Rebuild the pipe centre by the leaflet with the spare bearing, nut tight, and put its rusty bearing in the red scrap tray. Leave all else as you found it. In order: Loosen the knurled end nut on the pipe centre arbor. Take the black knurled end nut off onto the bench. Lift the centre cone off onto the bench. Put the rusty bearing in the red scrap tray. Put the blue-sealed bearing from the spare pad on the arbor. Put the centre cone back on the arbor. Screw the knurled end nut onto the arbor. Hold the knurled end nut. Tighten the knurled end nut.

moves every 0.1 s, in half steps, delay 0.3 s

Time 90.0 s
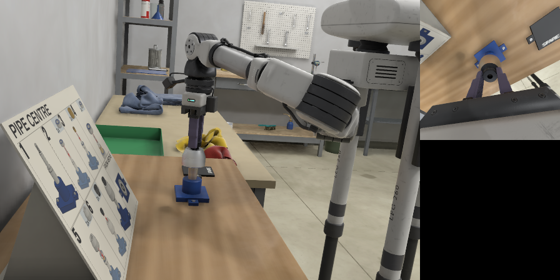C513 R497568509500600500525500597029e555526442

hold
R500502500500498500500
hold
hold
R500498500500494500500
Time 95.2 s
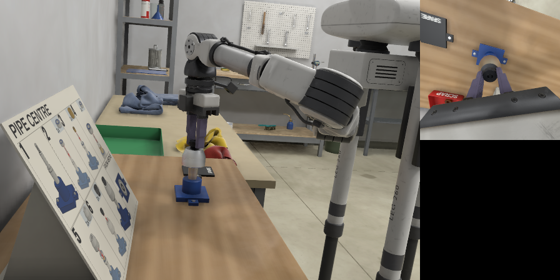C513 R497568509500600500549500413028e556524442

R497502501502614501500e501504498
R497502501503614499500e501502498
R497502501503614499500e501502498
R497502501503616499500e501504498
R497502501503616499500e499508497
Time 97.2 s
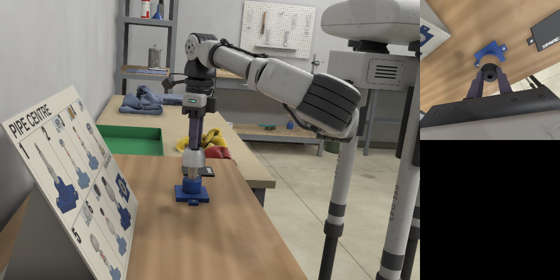C513 R497568509500600500524500597028e555526442

R500502500501498498507
hold
R500502500500500500500
R500500500500494500500
R500498500500468500500
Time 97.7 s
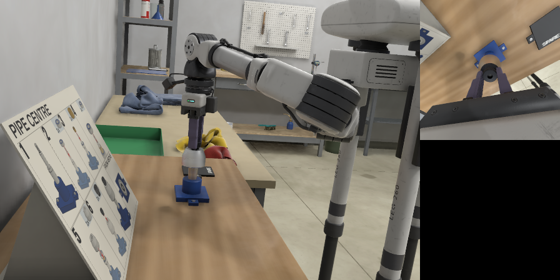C513 R497568509500600500525500597034e555526442

R500498500500438500500e512472503
R499500502500410500500
R500500500499394502500e518454510
R500500500499388502500e522448510
R500498500500388500500e514466507
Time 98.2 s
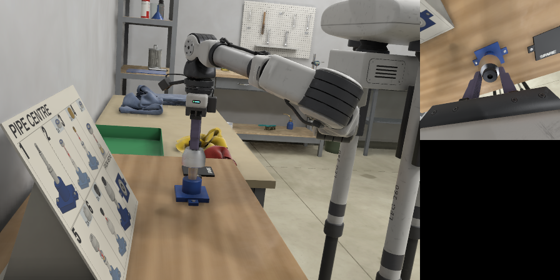C513 R497568509500600500495500600037e556524442

R500500500500386500500e505488503
R498500499500386500500e498506499
R500500500498386499500e498502499
R500500500498388499500e496504499
R500500500500388500500
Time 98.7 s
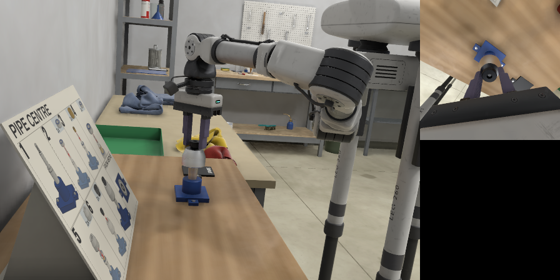C513 R497568509500600500412500547035e559515444

R500500500500386500500e502498501
R500500500498386499500e497508498
R500500500498386499500e494504501
R500500500500386500500e502498501
R500500500500386500500e504494501
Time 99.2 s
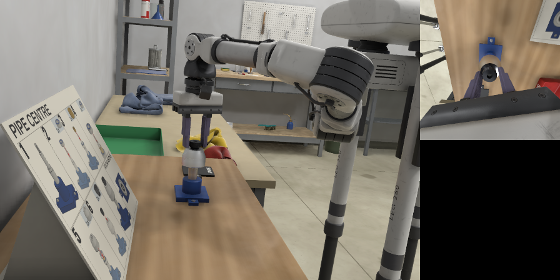C513 R497568509500600500414500448035e560514444

R500500500500388500500e498504499
R500498500498388499500e502494501
R500500500498386499500e500500500
R500500500498386499500e500500500
R500500500500386500500e498506499
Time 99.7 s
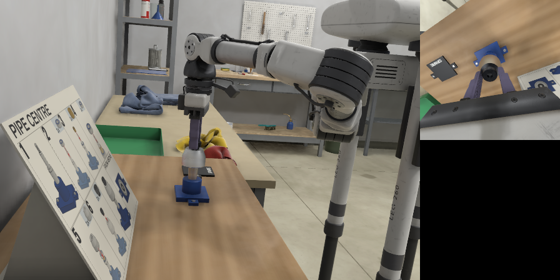C513 R497568509500600500501500400035e559515444

R500500500499386502500e499506497
R500500500499386502500e500500500
R500500500500390500500e500500500
R500500500500402500500e500500500
R500500500500418500500
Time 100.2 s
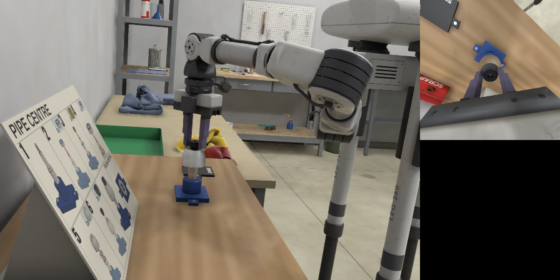C513 R497568509500600500587500450035e559515444

R500500500500452500500
hold
R500500500500498500500
hold
hold
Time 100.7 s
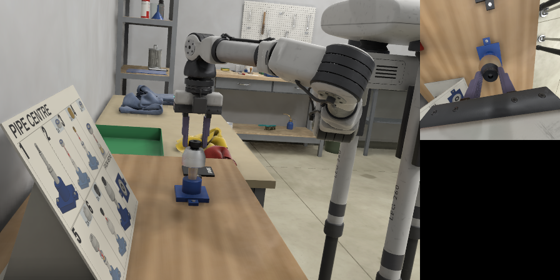C513 R497568509500600500599500516035e560513444

R502500501500500500464
hold
R500500500
hold
R497500501500506500500
R498500499500532500500
R498500499500564500500
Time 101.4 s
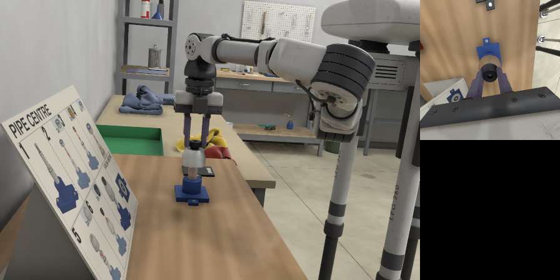C513 R497568509500600500599500517029e560513445

R498500499500590500500
R498500499501606498500e482544490
R498500499501612498500
R498500499502614501500e491520499
R498500499502614501500e494510501
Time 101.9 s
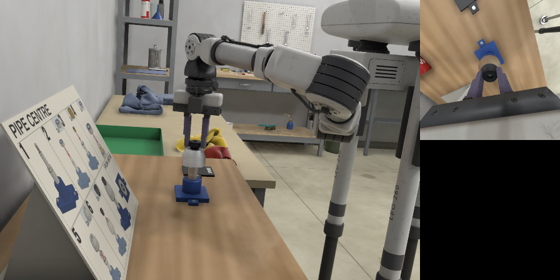C513 R497568509500600500597500476029e558519443

R498500499500614500500e502494501
R498500499502614501500e501504498
R497502501502614501500e503496499
R497502501502614501500e497506501
R497500501502614501500e502498501
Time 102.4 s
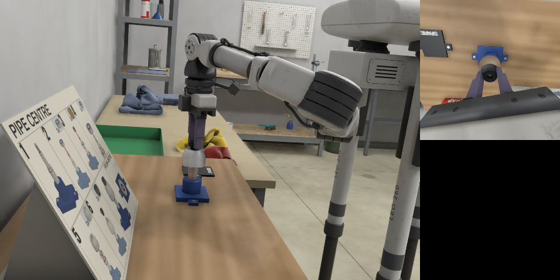C513 R497568509500600500530500405029e555524442

R497502501503614499500e498506499
R497502501503614499500e502494501
R497502501503614499500e498506499
R497502501502614501500e500502500
R499502502503614499500e499508497
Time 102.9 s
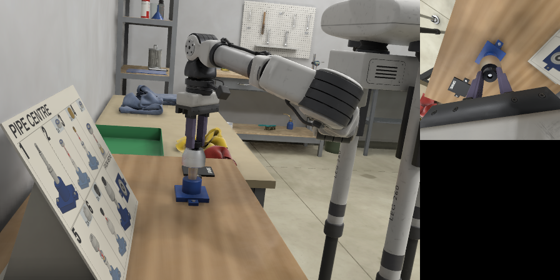C513 R497568509500600500433500426029e556524442

R499502502503614499500e502496501
R499502502503614499500e498506499
R499502502500614500500e500498500
R499502502500614500500e494506501
R499502502503614499500e502496501
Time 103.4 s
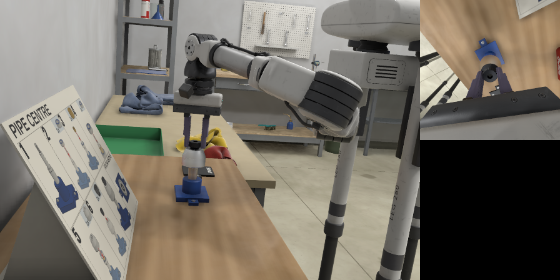C513 R497568509500600500402500519029e556524442

R500502500503614499500e500504500
R500502500502612501500e502498501
R500502500502600501500e500502500
R500502500502582501500
R500502500501548498500
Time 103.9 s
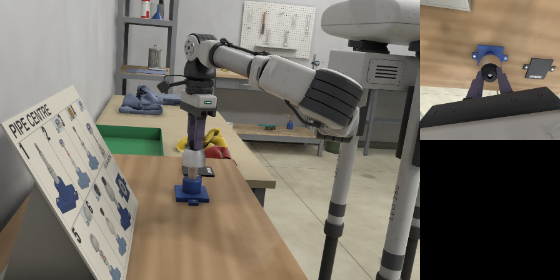C513 R497568509500600500467500594029e555524442

R500502500501518498500
hold
hold
R500502500502498501510
R500502500502498501507
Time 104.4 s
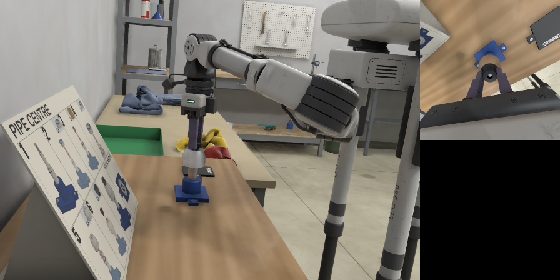C513 R497568509500600500525500597029e554527442

hold
hold
R500500500500494500500
R500498500500468500500e508480503
R500498500500438500500
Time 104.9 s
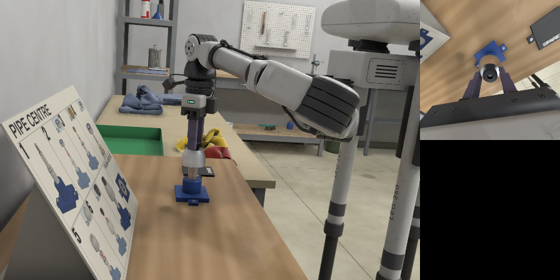C513 R497569509500600500525500597039e554527442

R500498500500410500500e517458507
R499500502500394500500
R500500500498388499500e518446512
R500500500498388499500e512466508
R500500500500386500500e507484505
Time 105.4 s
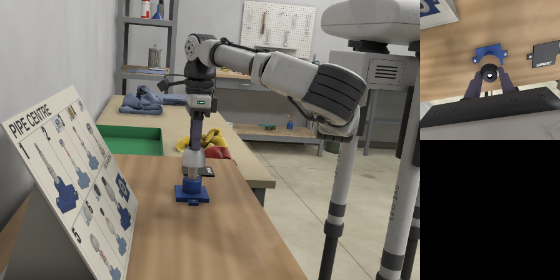C513 R497568509500600500475500597036e557522442

R500500500499386502500e499506497
R500500500499386502500e498504499
R500500500500388500500e498506499
R500500500500386500500e503494502
R500500500498386499500e499498502
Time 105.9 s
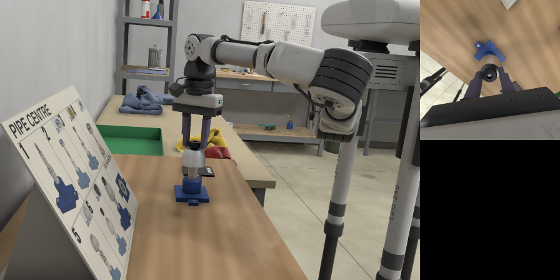C513 R497569509500600500404500528036e559515444

R500500500498386499500e496504499
R500500500500388500500e500502500
R500500500500388500500e502498501
R500500500500386500500e502496501
R500498500500386500500e497506498
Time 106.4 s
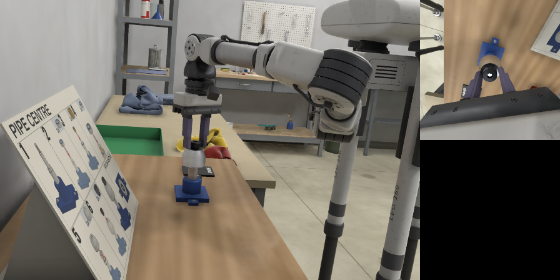C513 R497569509500600500427500432036e559515444

R500500500498386499500
R500500500498386499500e496500502
R500500500500386500500e500502500
R500500500500388500500e499508497
R500500500500388500500e498506499
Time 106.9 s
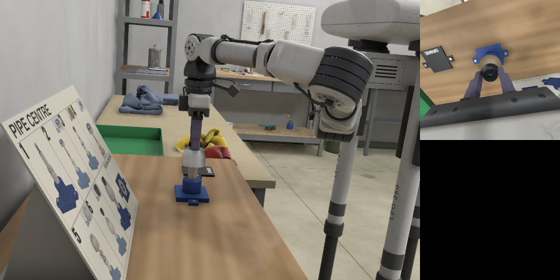C513 R497569509500600500522500402036e559514444

R500500500500386500500e500502500
R500500500500388500500e500500500
R500500500498400499500e500498500
R500500500500420500500
R500500500500452500500
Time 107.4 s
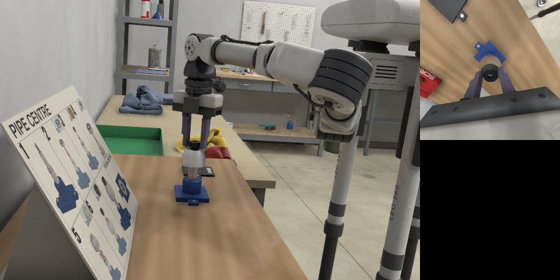C513 R497568509500600500595500469036e559515444

hold
R500500500
hold
R500500500500500500464
hold
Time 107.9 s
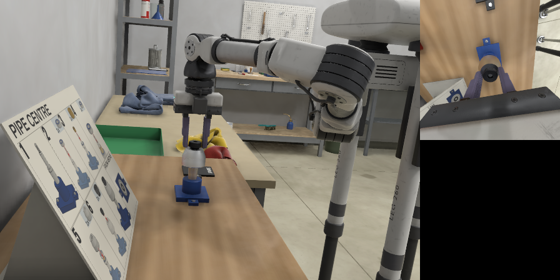C513 R497568509500600500599500517036e560513445

hold
hold
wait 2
R498500499500506500500
R498500499500532500500
R498500499500562500500
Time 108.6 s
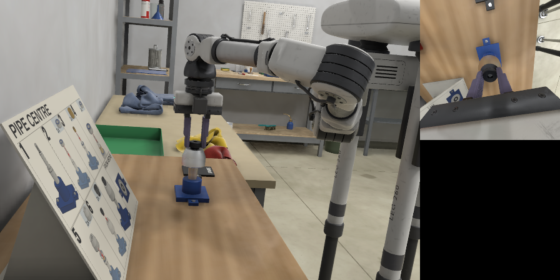C513 R497568509500600500599500517029e560513445

R498500499500590500500
R498500499502606501500e482548490
R498500499502614501500
R498500499502616501500e492520497
R498500499502614501500e498508499
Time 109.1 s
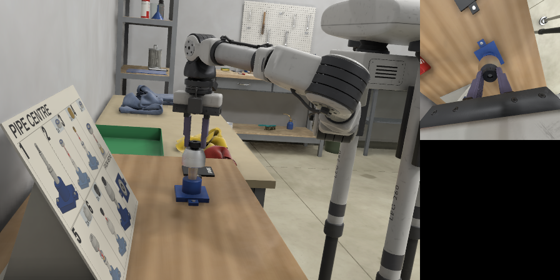C513 R497568509500600500597500477029e557519443

R498502499502614501500e504494501
R497502501502616501500e498506499
R497502501502614501500e503496499
R497502501502614501500e498506499
R497500501502614501500e503498499
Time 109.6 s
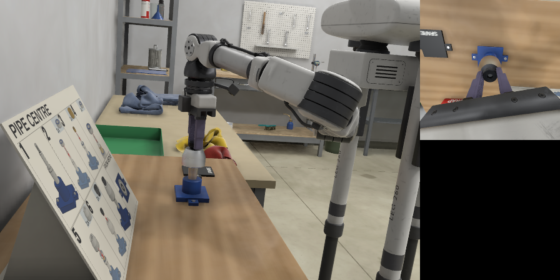C513 R497568509500600500530500405029e555524442

R497502501503616499500e498508499
R497502501503614499500e503498499
R497502501503614499500e499508497
R497500501503614499500e503496499
R499502502503616499500e498506499
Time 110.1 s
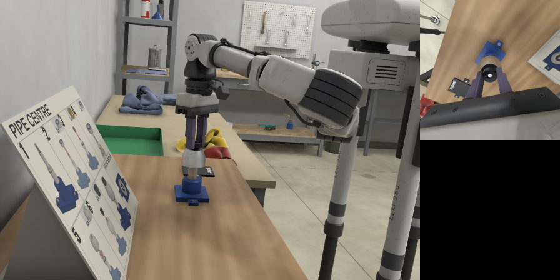C513 R497569509500600499433500426029e555524442

R499500502503614499500e504498498
R499502502503614499500e498508499
R499502502502610501500e498508499
R499502502502596501500e499500502
R499502502501582498500
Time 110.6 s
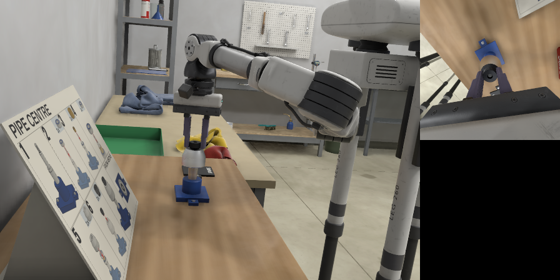C513 R497569509500600500402500520029e556524442

R499500502503572499500e500500500
R499500502503568499500e507488500
R500502500502566501500
R500502500502568501500e497516498
R500502500500568500500e502494501
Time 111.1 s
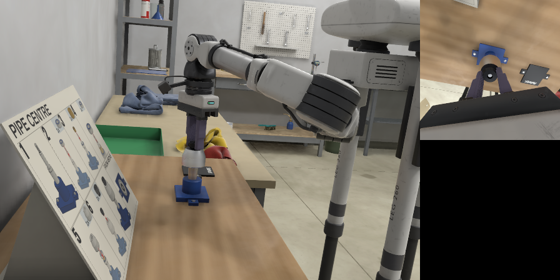C513 R497569509500600500450500586029e555526442

R500502500500564500500e503488502
R500502500500554500500
R500500500500542500500
R500500500500524500500
hold
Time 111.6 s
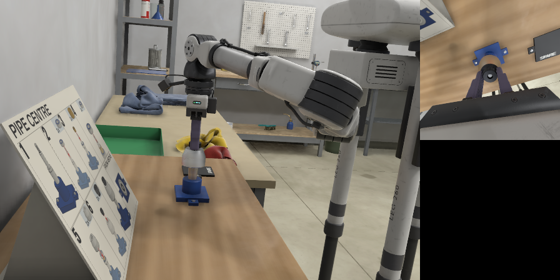C513 R497569509500600500506500600030e556524442

hold
R500500500500520500500e498504499
R500500500500540500500
R500500500500550500500
R500500500500546500500e494518498
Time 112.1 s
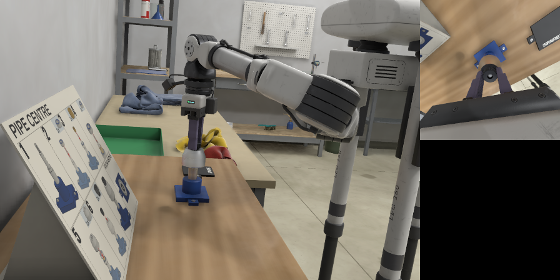C513 R497569509500600500524500597029e555527442

R500502500500530500500
hold
R500502500501504498500
hold
hold
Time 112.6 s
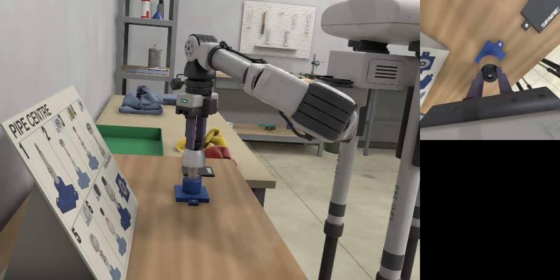C513 R497569509500600500555500583029e553530442

R500500500500502500521
hold
hold
hold
hold
hold
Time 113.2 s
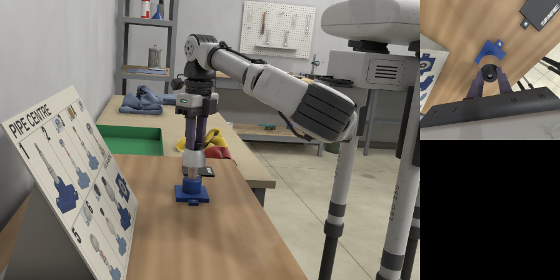C513 R497569509500600500557500582031e553530442

R500498500
R500480500
R503458499e502476504
R511428502e505460506
R524408504e513452506
R553414507e525458502
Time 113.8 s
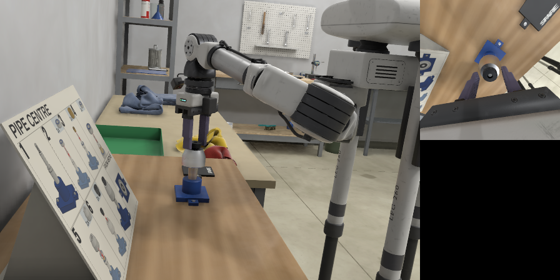C513 R497567509500600500557500582050e553530442

R575436510500500500500e539470495
R573462511e539480493
R555480508e531488494
R529492503
hold
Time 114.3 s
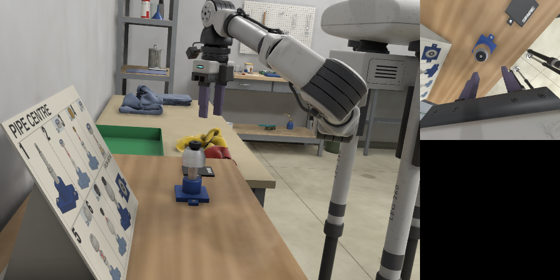C513 R507548511499600500557500582050e558520443

hold
hold
hold
hold
hold
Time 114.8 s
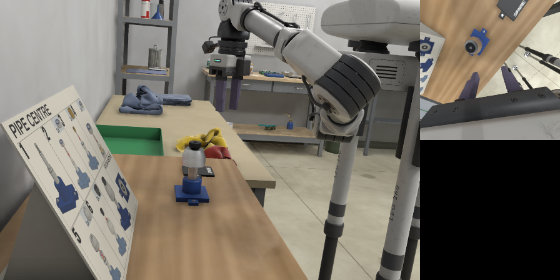C513 R514545512500600500557500582050e562518442

hold
hold
hold
hold
hold
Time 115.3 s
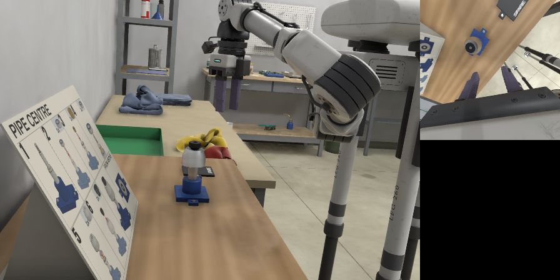C513 R514545512500600500557500582050e562518442

hold
hold
hold
hold
hold
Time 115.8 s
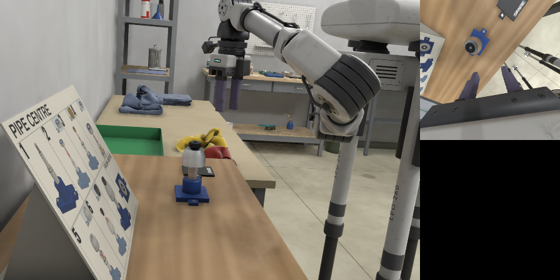C513 R514545512500600500557500582050e562518442

done
